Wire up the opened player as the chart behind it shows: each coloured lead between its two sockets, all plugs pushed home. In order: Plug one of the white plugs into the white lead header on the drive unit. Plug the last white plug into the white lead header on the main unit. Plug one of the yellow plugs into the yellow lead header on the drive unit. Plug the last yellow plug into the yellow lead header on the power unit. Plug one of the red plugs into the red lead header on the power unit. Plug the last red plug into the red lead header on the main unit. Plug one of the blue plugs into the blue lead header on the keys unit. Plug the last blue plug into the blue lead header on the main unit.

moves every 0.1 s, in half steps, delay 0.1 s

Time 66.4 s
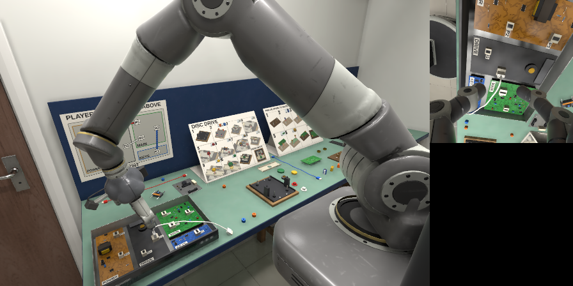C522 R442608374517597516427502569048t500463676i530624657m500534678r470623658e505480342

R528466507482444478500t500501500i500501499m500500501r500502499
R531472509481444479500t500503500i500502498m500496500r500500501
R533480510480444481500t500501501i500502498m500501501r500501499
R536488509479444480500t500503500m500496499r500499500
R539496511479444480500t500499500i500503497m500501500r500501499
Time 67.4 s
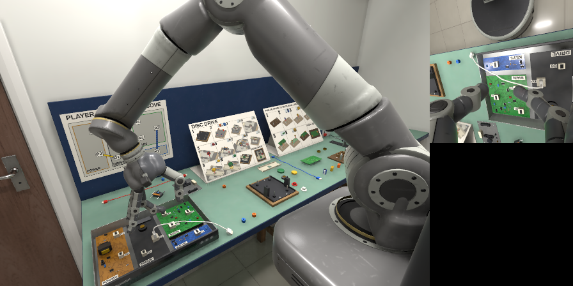C522 R462600379538592509416539462038t500468675i530621660m500529678r470625657e512477354

R544508511471448483500t500501501i500504496m500501501r500501499
R544508511468448484500t500502500i500504497m500496500r500500501
R546508512468448484500t500501501i500505496m500501502r500500499
R544508511467450486500t500503499i500503497m500495499r500500499
R546508512467450486500t500499500i500502498m500501500r500502498
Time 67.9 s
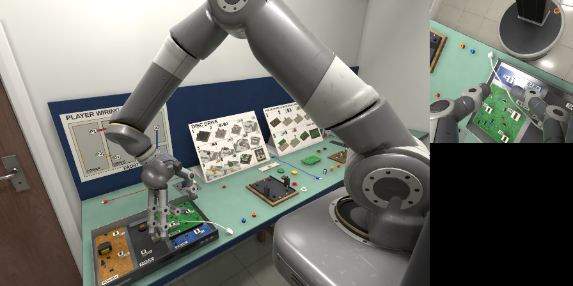C522 R474602382549587505454531417031t500471676i530623659m500525678r470623659e514478361

R547512513467450486500t500501500i500502498m500501500
R550522512466454487500i500504496
R552544508471464490500
R554564509481476493500e488524523
R550576507491488496500i500504496
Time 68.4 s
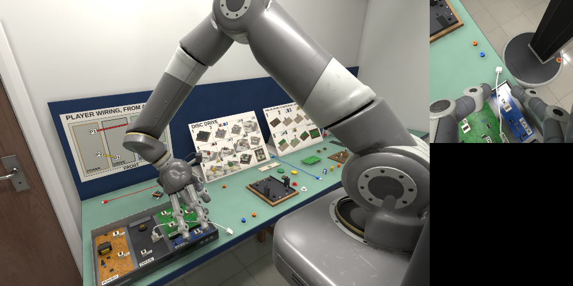C522 R488608385557582502497504400030t500472675i530622660m500526678r470625656e516480368

R543578504496496498500
R534564504
R525544504
R513522502
hold
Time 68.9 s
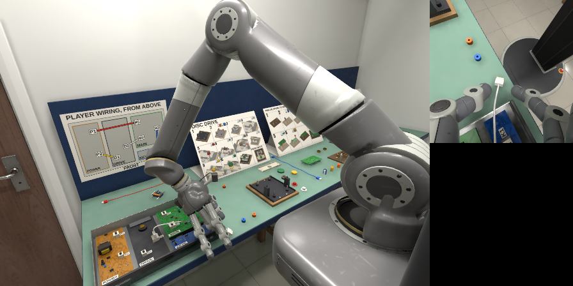C522 R499626386559581501503500400030t500472675i530622660m500526678r470625656e512488374

R500500500
hold
R502502501i500503497
R505512503501504498500t500503499i500502498m500495498r500498502
R512524504500508496500t500499500i500503497m500500501r500500501
R512526504500508496500t500504499i500502498m500493498r500498502
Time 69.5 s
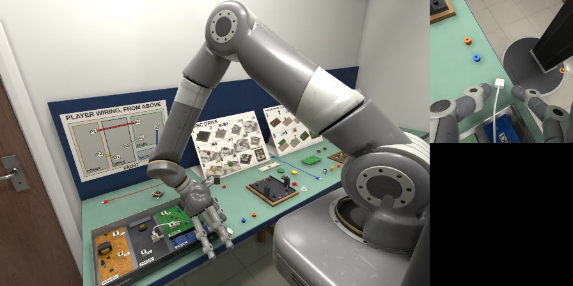C522 R500628386559581501502500400029t500473675i530621660m500525677r470625657e511489375

R512524504500506496500t500508498i500499501m500487496r500493506
R508520502t500499501i500505496m500501501r500500499
R507518499t500498501i500505496r500505496
R504510500i500505496r500505496
Rr500505496
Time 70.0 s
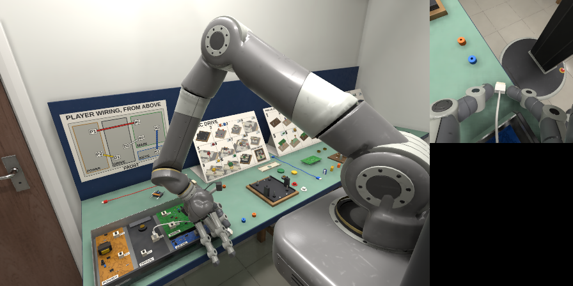C522 R503634387562579498497500400023t500475675i530622659m500521678r470620661e509495378

R500502500t500498501r500502498
Rt500502501m500495500
Rt500503501m500494500
Rt500504500i500502498
Rt500505500m500494500
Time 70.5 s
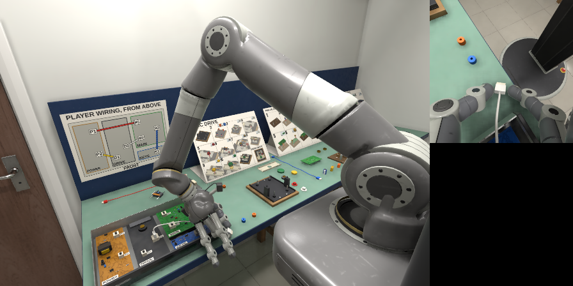C522 R503634387562579499497500400020t500476676i530623659m500519678r470622659e509495377

Rt500506500m500494500
Rm500494500
Rt500504498i500502498m500493497
Rt500512495i500499501m500482491r500499501
Rt500520491i500496504m500471485r500495504
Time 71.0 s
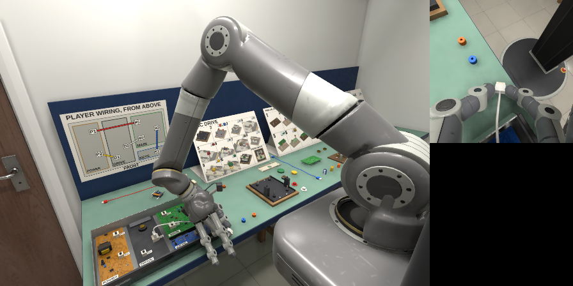C522 R503634387562579499497501400014t500478676i530622660m500515679r470622660e509495377

Rt500522490i500492506m500471484r500492506
Ri500491507m500470484r500491507
Ri500492506r500492506
R500498500t500520492i500492505r500492505
R498482499i500496503r500495503
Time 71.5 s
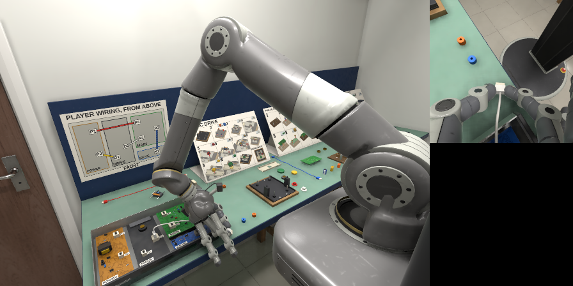C522 R503635387562579499497500400011t500480675i530611668m500514678r470611668e509495377

R496466500t500518493i500496502m500473486r500495503
R493462501t500512496i500495503m500481492r500493504
R496466500t500509497i500497502m500486494
R497480501i500496502
Ri500498501r500497501
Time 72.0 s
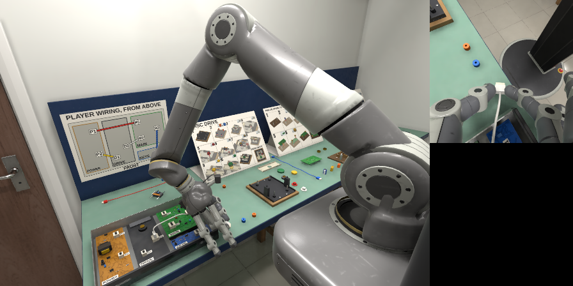C522 R501626387561579498497500400012t500479675i530604672m500515678r470601674e512490375

Ri500499500
R500500500i500498501r500498501
R498496499499500502500r500497501
R487482504496496509500
R473466509494492517500
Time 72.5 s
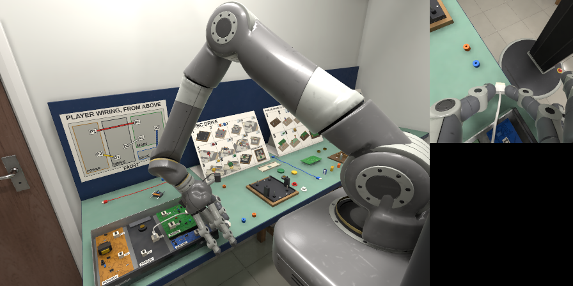C522 R501626387561580498498499400013t500479675i530600674m500515678r470597676e512489375

R459446515491488527500t500510497i500499500m500483493r500499500
R448432519487484534500t500512496m500480492
R441424520488482537500t500515495i500499500m500477490
R438422521487480538500t500517494i500497501m500475488
R437426518488478541500t500518492i500496501m500472485
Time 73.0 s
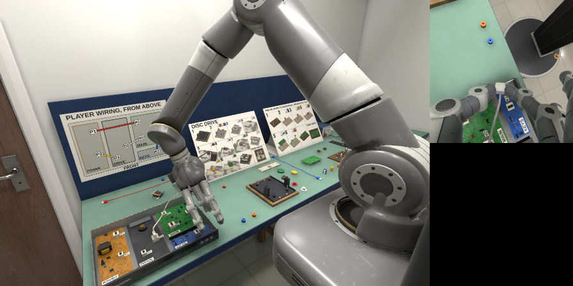C522 R487609391536593497514491401012t500479675i530598675m500515678r470595676e527476373

R436432515488478541500t500520491i500497501m500469483
R436446508488476541500
R435460501487474543500
R436476495489472544500t500519492
R437490491490472542500
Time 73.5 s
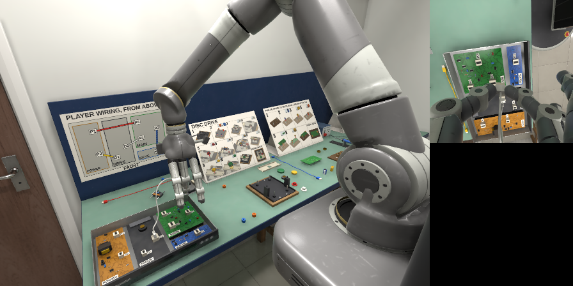C522 R468594393499600490540491409011t500480675i530595676m500515678r470595676e543467372

R447524489493476537500
R460556491495482529500e512538564
R477576493496490516500e498546566
R492584498498498508500e482544549
R501580498
